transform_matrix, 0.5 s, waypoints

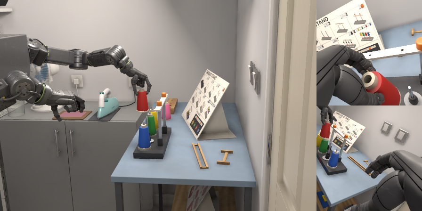R 410 -189 1141, 6 47 -88, 79 52 32, 57, tips 13 5 105, 20 74 105, 6 74 106, -8 34 56, -18 33 50. L 552 305 1096, 12 -21 -97, -87 -49 0, 34, tips 12 -15 104, 20 -60 105, 5 -61 105, -8 -35 47, -18 -35 43. Base. Camera 845 -1246 1449, -14 96 -25, 99 13 -3
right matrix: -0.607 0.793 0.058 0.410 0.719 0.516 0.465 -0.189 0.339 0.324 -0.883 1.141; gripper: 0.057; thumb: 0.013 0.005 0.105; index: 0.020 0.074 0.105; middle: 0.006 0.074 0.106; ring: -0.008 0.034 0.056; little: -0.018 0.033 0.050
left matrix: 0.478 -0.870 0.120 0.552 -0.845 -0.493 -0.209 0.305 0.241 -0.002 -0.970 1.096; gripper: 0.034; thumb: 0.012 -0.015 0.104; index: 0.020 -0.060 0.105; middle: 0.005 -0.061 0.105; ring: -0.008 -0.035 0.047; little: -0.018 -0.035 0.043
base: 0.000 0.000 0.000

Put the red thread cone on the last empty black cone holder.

right thumb: 0.013 0.004 0.105; little: -0.018 0.033 0.049
left matrix: 0.480 -0.870 0.115 0.577 -0.850 -0.494 -0.184 0.259 0.216 -0.009 -0.976 1.088; gripper: 0.020; thumb: 0.013 -0.027 0.103; index: 0.019 -0.054 0.104; middle: 0.005 -0.056 0.103; ring: -0.008 -0.034 0.048; little: -0.018 -0.035 0.042
